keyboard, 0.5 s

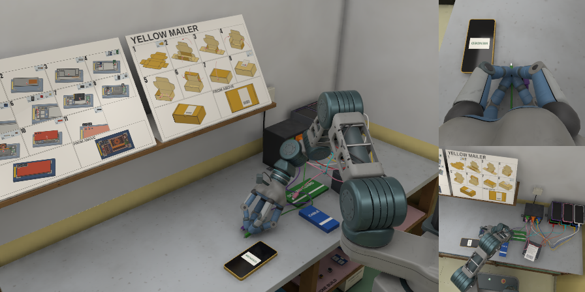R 86 831 1032, -52 71 -48, -12 50 86, 5, tips 0 -13 156, 12 0 155, 0 11 155, -12 0 155. Base. Camera 854, -1 47 88, 100 1 0

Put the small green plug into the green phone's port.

> a37 f1 s34 e2 x5 thumb 0 2 -1 middle 0 0 1 ring 1 0 -1
